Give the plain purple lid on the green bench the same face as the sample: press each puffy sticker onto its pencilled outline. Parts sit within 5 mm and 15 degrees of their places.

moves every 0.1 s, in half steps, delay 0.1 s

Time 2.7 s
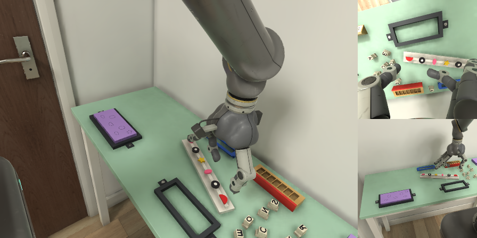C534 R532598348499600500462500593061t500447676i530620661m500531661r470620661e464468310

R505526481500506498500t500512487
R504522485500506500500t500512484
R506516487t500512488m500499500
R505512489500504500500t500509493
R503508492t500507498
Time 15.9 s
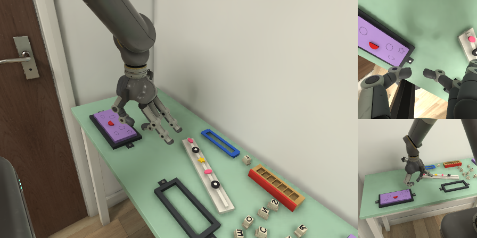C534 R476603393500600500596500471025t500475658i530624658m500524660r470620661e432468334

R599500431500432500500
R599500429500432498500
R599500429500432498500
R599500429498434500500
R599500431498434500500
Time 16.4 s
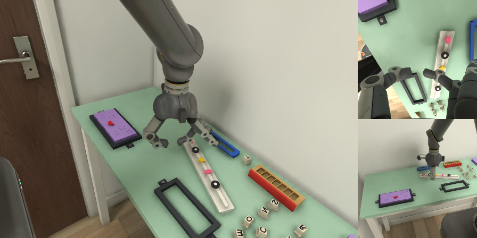C534 R503603373500600500593500536025t500475658i530624658m500524660r470620661e446467326

R596502436500436500500
R583504442500444500500
R568506450500454498500
R552508464500466498500
R535508475500476498500
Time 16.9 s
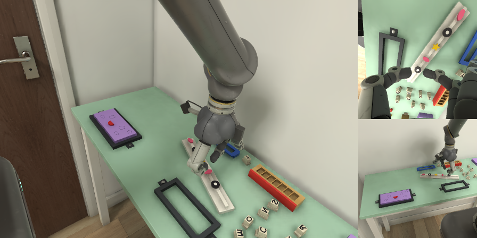C534 R526604357500600500563500578025t500475658i530624658m500524660r470620661e461470321

R524508484500482498500
R515506490500490500500
R507502495500496500500
R504500499500498500500
R500500500
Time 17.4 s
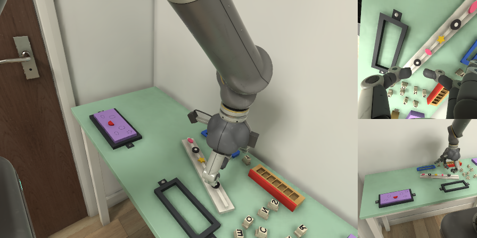C534 R531606354500600500553500585025t500475658i530624658m500524660r470620661e465472319

hold
hold
hold
R500512500
R500526500
R498536502
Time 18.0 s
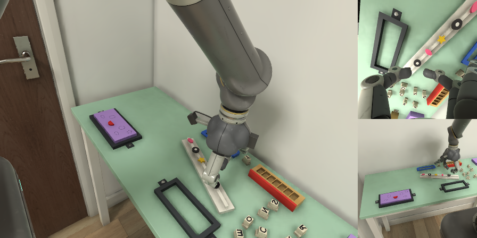C534 R531608354500600500553500585025t500475658i530624658m500524660r470620661e466472320

R500538502
R500532500
R500524498
R498516498
R500510500
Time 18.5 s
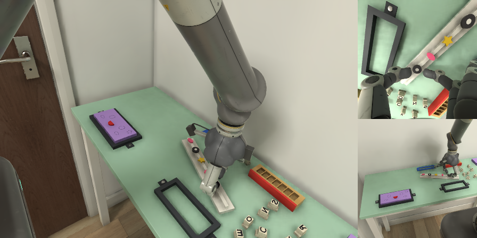C534 R531616354500600500553500585025t500475658i530624658m500524660r470620661e470476322

R500504500
hold
Rt500503500i500501499m500495500
Rt500504500
Rt500504500m500495500
Rt500504500m500495500
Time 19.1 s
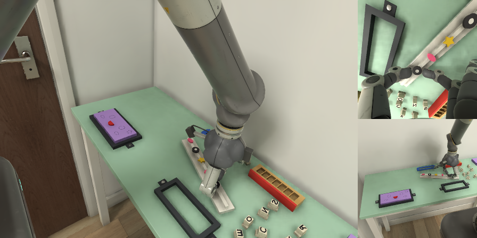C534 R531617354500600500553500585020t500477658i530623659m500520660r470620661e471477323

Rt500503500m500495500
Rt500499500m500499500
Rt500500498i500500499m500496497r500503498
Ri500498502r500500499
Rt500502499i500497503m500495498r500498502
Ri500498502m500496499r500495504
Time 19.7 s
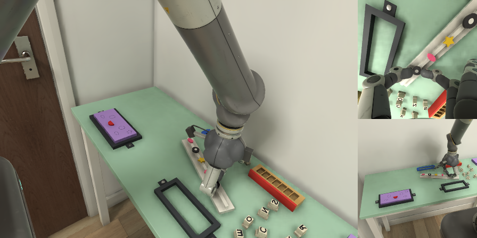C534 R531617354500600500553500585016t500478658i530620661m500517660r470621660e471477323

Rm500497499r500492506
Ri500498501r500497503
hold
hold
R500494500
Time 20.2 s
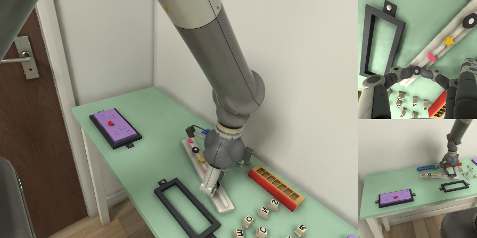C534 R531617354500600500553500585016t500478658i530614666m500517660r470613667e471477323

R500486500
R500478500
R496472503
R486462512
R469454527
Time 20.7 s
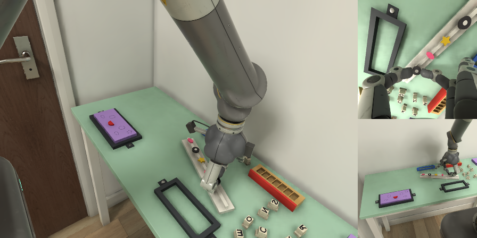C534 R531613354500600500553500585016t500478658i530611668m500517660r470615665e468475321

R446458546
R428470561
R415484573
R408494580
R406498580
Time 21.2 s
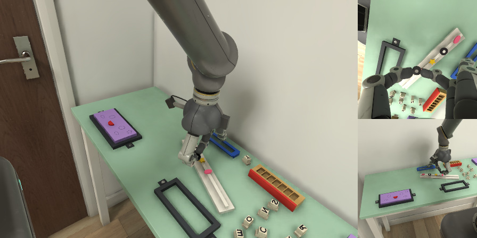C534 R515603368500600500553500585016t500478658i530611668m500517660r470615665e456469322

R406500580
R406500580
R406500580e462504532
R406500580
R406500580
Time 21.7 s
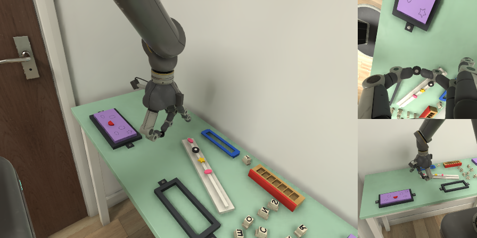C534 R489603390500600500553500585016t500478658i530611668m500517660r470615665e446469330

R406500580
R406500578
R406500578
R410502577
R423504567
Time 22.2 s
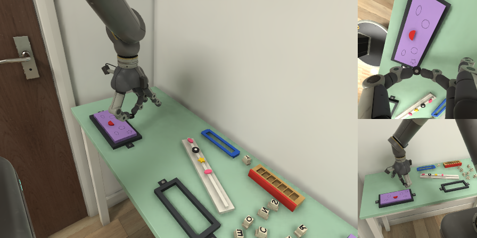C534 R462603413500600499553500585016t500478658i530611668m500517660r470615665e437472340

R435506556
R451506541
R464506529
R476506519
R488506512
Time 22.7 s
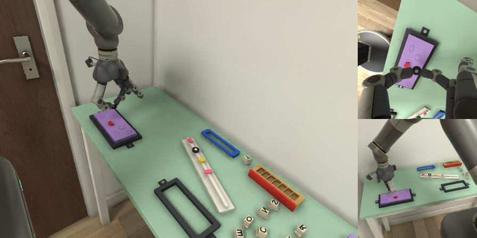C534 R445605427500600499553501585016t500478658i530611668m500517660r470615665e431478349

R493504507
hold
hold
hold
hold
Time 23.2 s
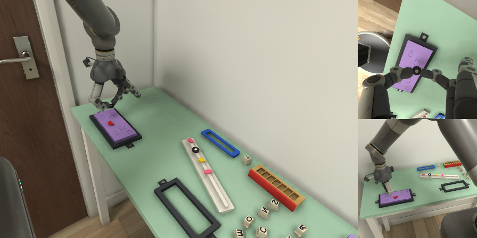C534 R443606429500600500553500585016t500478658i530611668m500517660r470615665e431479350

R500514500
R500528500
R500536500
R500538500
R502532498
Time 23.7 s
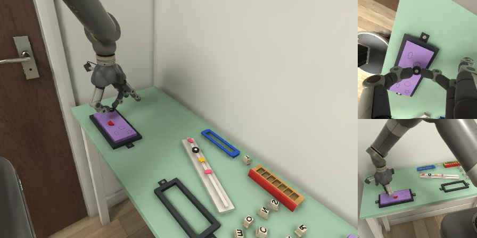C534 R443611429500600500553500585016t500478658i530611668m500517660r470615665e431481352

R502524500
R500516500
R500510500i500504497m500498499r500501499
Rt500501500i500502499m500499500
Rt500499500i500501500m500501500r500501500
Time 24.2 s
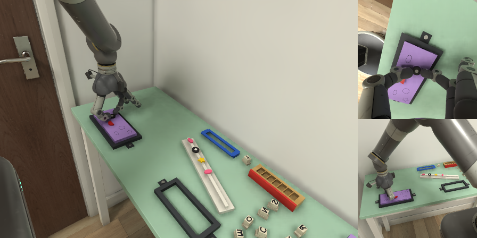C534 R444617429500600500553500585016t500478658i530611668m500517660r470615666e432483355

Rt500497500m500502500
Rm500503500
Rt500499500i500503498m500504500r500503497
Ri500508494r500506495
Ri500507495r500508494
